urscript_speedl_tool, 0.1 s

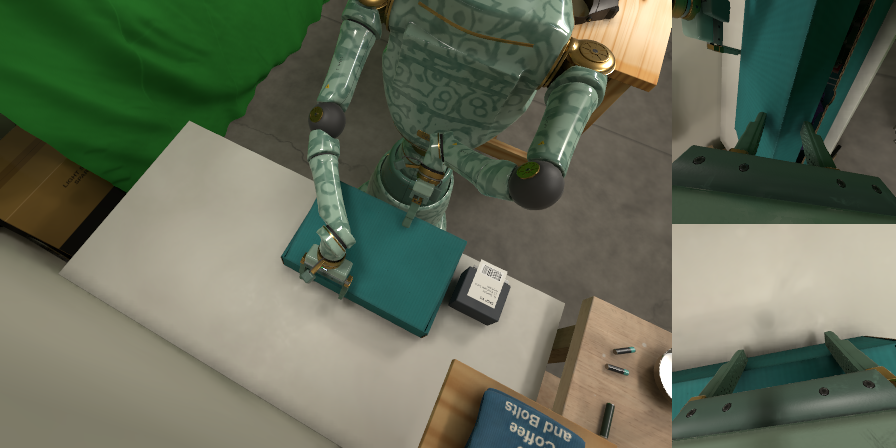R -16 1014 256, -16 94 -29, -89 -1 46, 108. L 217 950 422, -32 72 -62, 33 69 64, 49. Base. Camera 1864, 2 92 39, 100 -2 0

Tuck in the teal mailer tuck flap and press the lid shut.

speedl(in_tool([0.000, 0.000, 0.000, 0.00, 0.00, 0.00]), a=5) # right
rq_move(4) # right
speedl(in_tool([-0.008, 0.011, 0.010, 0.00, 0.00, 0.00]), a=5) # left
rq_move(143) # left
set_base([0.000, 0.000, 0.00])
